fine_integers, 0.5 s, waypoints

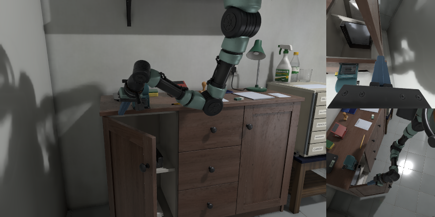R 482 122 396, 64 -27 -72, 50 86 13, 0. Camera -125 803 637, 50 -83 -25, -86 -51 -1
48245,12243,39638,6816,22763,-991,0

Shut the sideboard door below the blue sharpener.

43873,19339,32511,7988,23287,-2032,0
